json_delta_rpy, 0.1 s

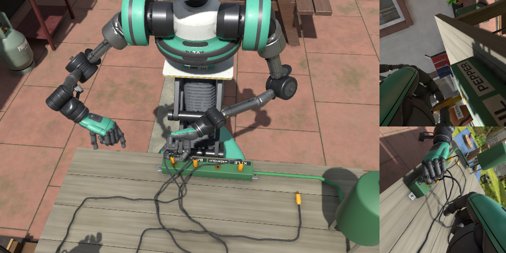R 480 -257 178, 28 7 -96, -11 99 4, 54, tips 15 0 124, 15 94 125, 6 44 74, -10 40 66, -21 39 60. L 462 -59 79, 90 -24 -36, 25 97 -1, 3, tips 18 -34 106, 18 -58 108, 7 -45 63, -10 -43 56, -22 -42 51. Base. Camera 1066 112 1035, -62 -10 -78, -11 99 -4

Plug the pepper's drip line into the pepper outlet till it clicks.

{"right": {"grip": 0.57}, "left": {"position": {"x": 0.7, "y": 0.6, "z": 5.9}, "grip": 0.00}}
